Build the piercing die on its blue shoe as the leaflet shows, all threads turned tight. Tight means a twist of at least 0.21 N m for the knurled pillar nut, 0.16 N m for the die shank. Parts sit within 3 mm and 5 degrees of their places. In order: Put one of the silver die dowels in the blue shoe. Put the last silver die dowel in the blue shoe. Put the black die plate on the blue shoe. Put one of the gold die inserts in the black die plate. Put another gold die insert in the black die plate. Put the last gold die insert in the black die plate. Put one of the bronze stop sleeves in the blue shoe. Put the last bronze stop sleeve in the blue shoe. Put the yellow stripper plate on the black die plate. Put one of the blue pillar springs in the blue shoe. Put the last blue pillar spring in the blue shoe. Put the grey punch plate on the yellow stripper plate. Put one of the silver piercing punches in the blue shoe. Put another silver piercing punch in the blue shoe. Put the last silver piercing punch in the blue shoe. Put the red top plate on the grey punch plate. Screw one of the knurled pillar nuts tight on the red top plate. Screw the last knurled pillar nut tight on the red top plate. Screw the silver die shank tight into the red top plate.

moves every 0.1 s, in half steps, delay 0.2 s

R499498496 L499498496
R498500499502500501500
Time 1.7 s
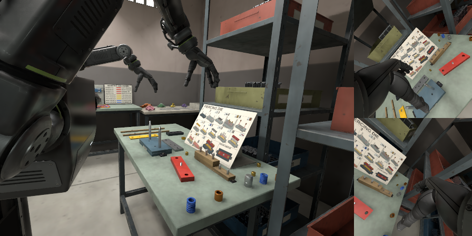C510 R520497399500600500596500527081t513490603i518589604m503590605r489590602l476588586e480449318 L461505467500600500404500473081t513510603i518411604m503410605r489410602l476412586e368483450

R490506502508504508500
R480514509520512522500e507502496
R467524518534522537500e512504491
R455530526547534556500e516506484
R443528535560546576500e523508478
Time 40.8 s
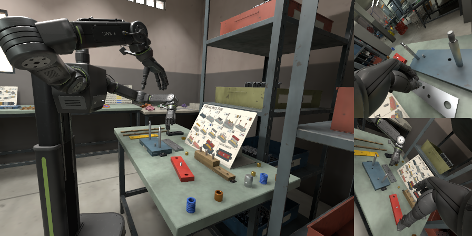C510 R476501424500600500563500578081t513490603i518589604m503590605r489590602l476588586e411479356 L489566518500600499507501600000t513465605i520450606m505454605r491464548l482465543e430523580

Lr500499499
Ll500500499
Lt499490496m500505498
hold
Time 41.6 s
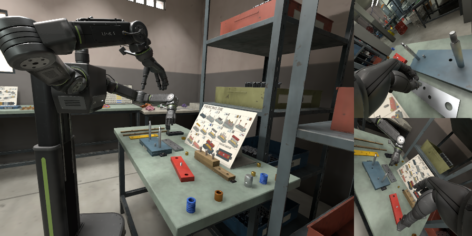C510 R476501424500600500563500578081t513490603i518589604m503590605r489590602l476588586e411479356 L489565518500600500508500600000t514465604i521450606m505454605r491464547l482465542e430523580

L461508493500534500500e507480502
L454508491500540500500e510480500
L452508491500544500500e510478500
L450510490500544500500e512478497
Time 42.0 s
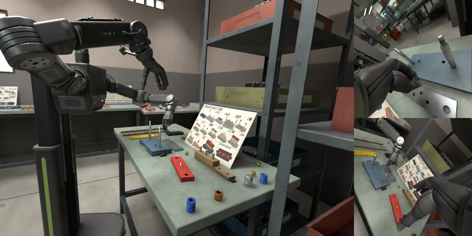C510 R476501424500600500563500578081t513490603i518589604m503590605r489590602l476588586e411479356 L483567517500600500526500597000t514465604i521450606m505454605r491464547l482465542e431520581

L450510490500544500500e512478497
L450510490500544500500e513478495
L450510490500544502500e515478492
L450510490500544502500e516478490
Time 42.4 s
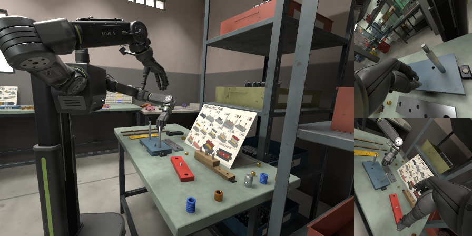C510 R476502424500600500563500578081t513490603i518589604m503590605r489590602l476588586e411479356 L475569515501600500550500586000t514465604i521450606m505454605r491464547l482465542e432516581

L452508491500544502500e514480490
L452508491500544500500e516474490
L452510491500542500500e517474487
L454512491500540500500e516476488
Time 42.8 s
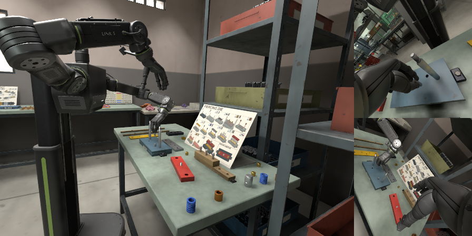C510 R476501424500600500563500578081t513490603i518589604m503590605r489590602l476588586e411479356 L467571513500600500571500570000t514465604i521450606m505454605r491464547l482465542e435512580

L461514491500534500500e518478483
L472522495500524502500e516482484
L481528497500514502500e515486484
L490522500500508500500e511492487
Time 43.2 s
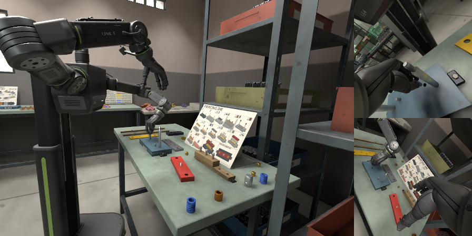C510 R476501424500600500563500578081t513490603i518589604m503590605r489590602l476588586e411480356 L460573512500600500584500554000t514465604i521450606m505454605r491464547l482465542e437508577

L494512501
hold
hold
hold
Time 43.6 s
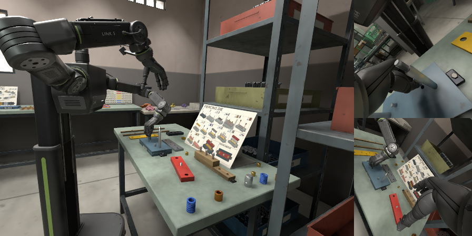C510 R476501424500600500563500578081t513490603i518589604m503590605r489590602l476588586e411479356 L459576511500600500586500551000t514465604i521450606m505454605r491464547l482465542e439507576

L500500502
L500506502495500497500
L503508503e499498502
L500510502495500497500e502492500
L500508502e503490497
Le503490497
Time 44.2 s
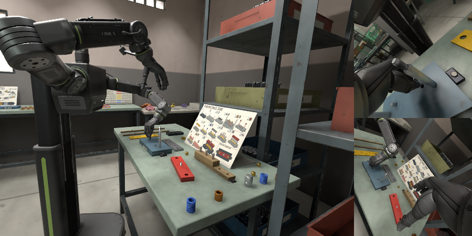C510 R476502424500600500563500578081t513490603i518589604m503590605r489590602l476588586e411480356 L460577512501600498586500551000t514465604i521450606m505454605r491464547l482465542e438507576

L498504500
L498504500
L498504500
L499504502
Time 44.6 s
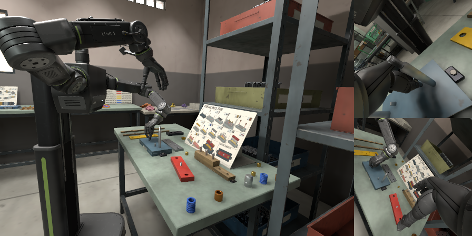C510 R476502424500600500563500578081t513490603i518589604m503590605r489590602l476588586e411480356 L460579511502600497586500551000t514465604i521450606m505454605r491464547l482465542e439506576

L499504502
L499504502
L498506500
L498506500
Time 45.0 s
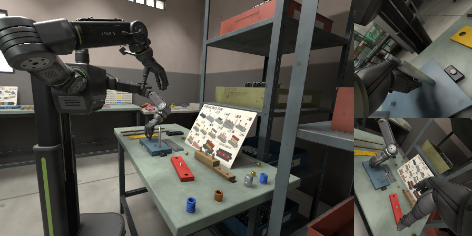C510 R476501424500600500563500578081t513490603i518589604m503590605r489590602l476588586e411480356 L460579512502600497586500551000t514465604i521450606m505454605r491464547l482465542e439507576

L498508500
L496510501
L497510503
hold
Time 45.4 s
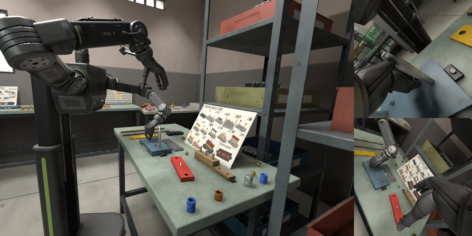C510 R476501424500600500563500578081t513490603i518589604m503590605r489590602l476588586e411480356 L460581511502600497586500551000t514465604i521450606m505454605r491464547l482465542e439507575

L498504500
hold
hold
hold
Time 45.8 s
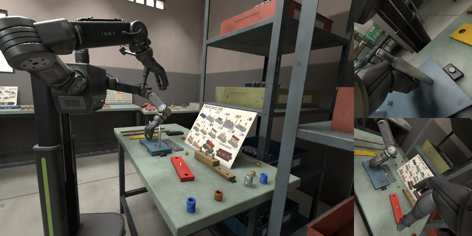C510 R476501424500600500563500578081t513490603i518589604m503590605r489590602l476588586e411480356 L460582512502600497586500551000t514465604i521451605m505454605r491464547l482465542e439508575

Lt500494498i499504499m500503498
Lt500499500i500501500m500501500
Lt500501500i500499500m500499500
Lt500501500i500498500m500498500
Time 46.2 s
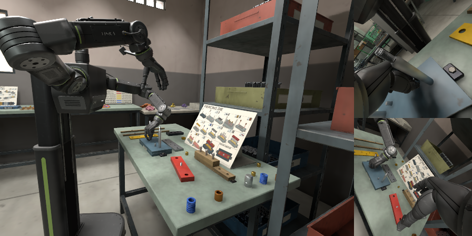C510 R476501424500600500563500578081t513490603i518589604m503590605r489590602l476588586e411480356 L460582511502600497586500551001t514466605i521450606m505455605r491464547l482465542e439508575

Lt500502500i500497500m500497500
Lt500502500i500497500m500497500
Lt499509499i500493499m500491500r500501502l500501502
Lt499514500i499489500m500484500r500502503
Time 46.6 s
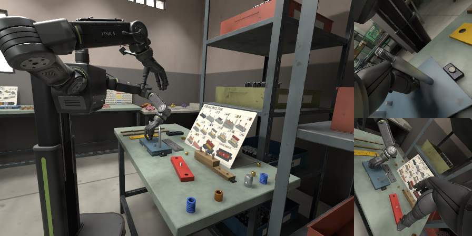C510 R476501424500600500563500578081t513490603i518589604m503590605r489590602l476588586e411480356 L460582511502600497586500551006t514468605i521447606m505452605r491464547l482465542e439508575

Lt499518500i499485500m500483500r500502506l501502505
L499498502t499519500i499483500m500483500r500500504l500500503
Lt499519500i500482500m500484500r500500502l500500502
Lt500517500i500485500m500485500r500500502l500500501
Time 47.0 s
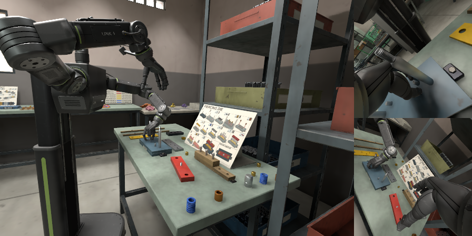C510 R476501424500600500563500578081t513490603i518589604m503590605r489590602l476588586e411480356 L460582511502600497586500551039t513485605i520432606m505434605r491466552l482467547e439508575

Li500492500l500500501
Li500498500
Lr500500502l500500501
Ll501500501
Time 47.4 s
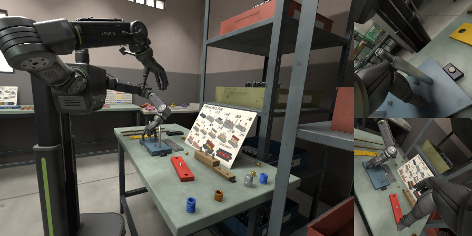C510 R476501424500600500563500578081t513490603i518589604m503590605r489590602l476588586e411480356 L460582512502600497586500551070t513502605i520419606m505420605r492466554l481466548e439508575

Ll501500501
Ll501500501
L496492501l500500501
L496472501
L499444502500498498500e499456511
L501414504e500436510
L502392510500496498500e489438521
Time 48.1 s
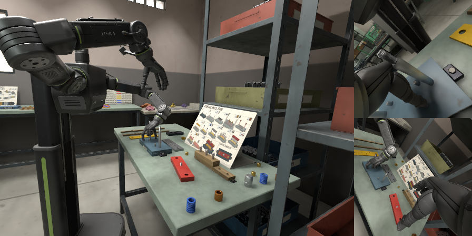C510 R476501424500600500563500578081t513490603i518589604m503590605r489590602l476588586e411480356 L460580512502600497586500551071t513502605i520419606m505419605r492466555l482467549e439505576

Re502496501 L506380517498492500500e480444528
L514380530498484500500e470450536
L524390546496476499500e466454537
L532408560496468499500
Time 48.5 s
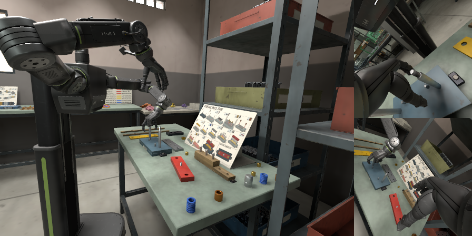C510 R476501423500600500563500578081t513490603i518589604m503590605r489590602l476588586e411479356 L461562513503600497584499554071t513502605i520419606m505419605r492466555l482467549e436495581

L537436573495462497500
L541466581497456497500
L541492582497456495500
L543508582497456495500
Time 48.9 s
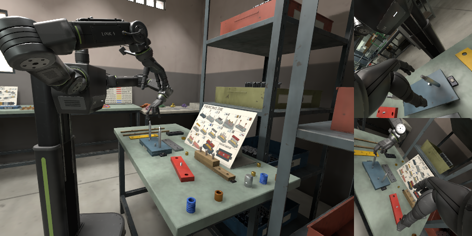C510 R476501424500600500563500578081t513490603i518589604m503590605r489590602l476588586e411480356 L467547523505600495572500569071t513502605i520419606m505419605r492466555l482467549e428490589

L543518580497456495500e462512530
L540524579497454495500e469512524
L540530577499454494500e468510522
L537534575499456494500e470514520
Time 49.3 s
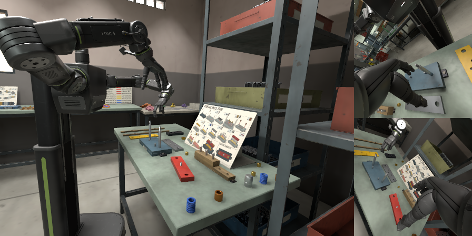C510 R476501424500600500563500578081t513490603i518589604m503590605r489590602l476588586e411479356 L475548537509599495552500586071t513502605i520419606m505419605r492466555l482467549e421492594

L537536573498456492500e475516516
L537540573498456492500
L536544571500456492500
L536546569500456494500
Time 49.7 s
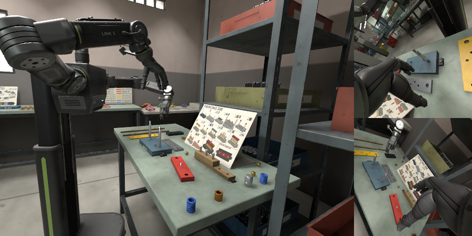C510 R476501424500600500563500578081t513490603i518589604m503590605r489590602l476588586e411479356 L482554550513599496527500596071t513502605i520419606m505419605r492466555l482467549e417495598

L535550567500454494500
L535552565500454492500
L535554565502456491500
L535554565502456491500
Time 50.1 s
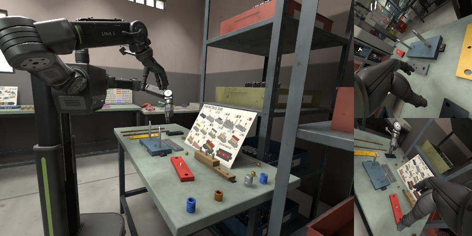C510 R476501424500600500563500578081t513490603i518589604m503590605r489590602l476588586e411479356 L489563562517598500501500600071t513502605i520419606m505419605r492466555l482467549e414499599

L535554565502456493500e501520496
L532554562502456493500e505516495
L530550554502460493500
L523546544503468495500
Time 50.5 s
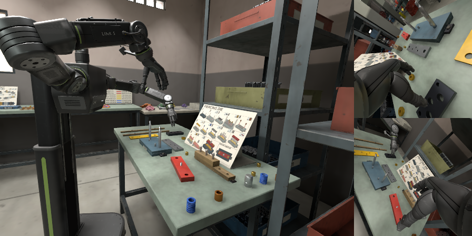C510 R476501424500600500563500578081t513490603i518589604m503590605r489590602l476588586e411479356 L495572573521598505475500597071t513502605i520419606m505419605r492466555l482467549e414503599

L516542529503480495500
L508536515501488498500
hold
L500508500
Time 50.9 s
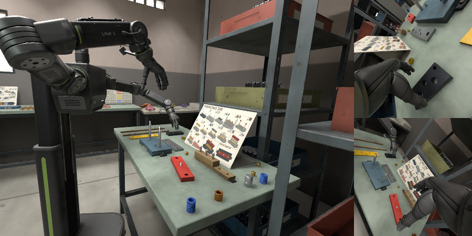C510 R476501424500600500563500578081t513490603i518589604m503590605r489590602l476588586e411479356 L500580581522597510458500591071t513502605i520419606m505419605r492466555l482467549e415506597

hold
hold
hold
hold
hold
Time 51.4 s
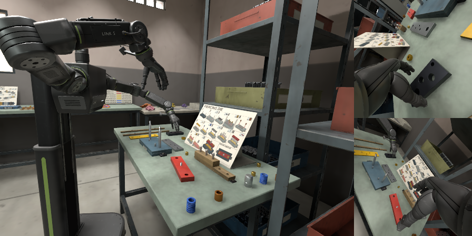C510 R476501424500600500563500578081t513490603i518589604m503590605r489590602l476588586e411479356 L500582581522597510457500590071t513502605i520419606m505419605r492466555l482467549e416507597

L500498498
hold
hold
L498500499
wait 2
L497508497
L494518493500502500500
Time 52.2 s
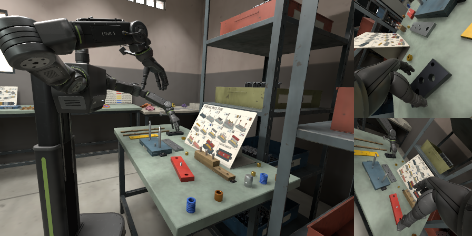C510 R476501424500600500563500578081t513490603i518589604m503590605r489590602l476588586e411479356 L500583581522597510457500590071t513502605i520419606m505419605r492466555l482467549e416507597

L494528493
L495532495
L495528497
L498522499
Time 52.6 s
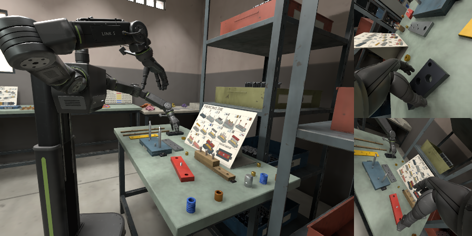C510 R476501424500600500563500578081t513490603i518589604m503590605r489590602l476588586e411479356 L500587580522597510457500590071t513502605i520419606m505419605r492466555l482467549e416510596

L498514499
hold
hold
hold
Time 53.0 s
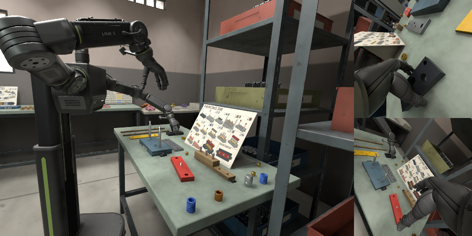C510 R476501424500600500563500578081t513490603i518589604m503590605r489590602l476588586e411479356 L499590580522597510457500590071t513502605i520419606m505419605r492466555l482467549e417512595

hold
Lt500496500i500503500m500505500
hold
Li500503500m500505500
Lt499497500i500503500m500505500
Lt499497500i500503500m500505500
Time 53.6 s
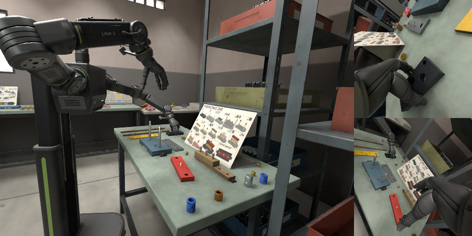C510 R476501424500600500563500578081t513490603i518589604m503590605r489590602l476588586e411479356 L499590580522597510457500590063t513499605i520422606m505424605r492466555l482467549e417512595

Lt500497500i500503500m500505500
Lt500497500i500503500m500505500
Lt500497500i500503500m501500500
Lt500497500i500503500m500499500
Lt500502500i500503500
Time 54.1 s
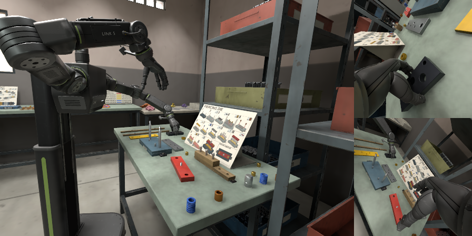C510 R476501424500600500563500578081t513490603i518589604m503590605r489590602l476588586e411479356 L499590580522597510457500590055t513495605i520427606m505427605r492466555l482467549e417512595

Li500503500
Lt500501500i500499500
Lt501486499i499505500m500507499r500500499
Lt502471496i499512499m500514497r500500497l501500498
Lt503463492i499518498m500518496
hold
L498492499t503464490i499519497m499520495r500500498l500500498
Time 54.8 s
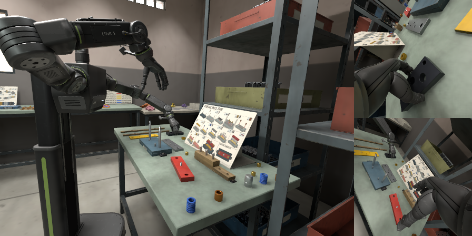C510 R476501424500600500563500578081t513490603i518589604m503590605r489590602l476588586e411479356 L499590580522597510457500590051t513492605i520429606m505429605r492466553l482467548e417512595

L498484499r500500498
L497470497r500500498l500500498
L498448492501504498500t502464490r500500498l500499498
L499436478501510498500e502464508
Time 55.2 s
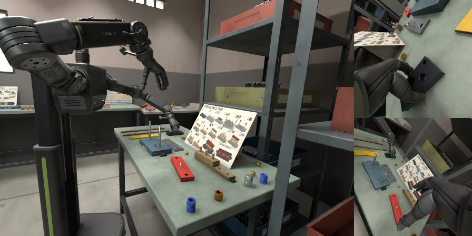C510 R476502424500600500563500578081t513490603i518589604m503590605r489590602l476588586e411479356 L499589580522597510457500590050t514492605i520429606m505430605r492466551l482467546e416511596

L500426457500522498500t500464490r500500498l500499498
L502430434500532500500
L502434419500540500500
L503440413500544500500m500519495r500499499l500499499
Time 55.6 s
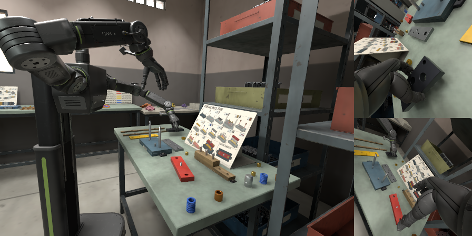C510 R476501424500600500563500578081t513490603i518589604m503590605r489590602l476588586e411480356 L500579574523597508467500594050t514492605i520429606m505430605r492466549l482465544e416505597

L501440413500544500500
L499442412500544500500e537480476
Re502498501 L495442413500544500500e539480474
Re502498501 L491444414498546500500r500499499e538482472
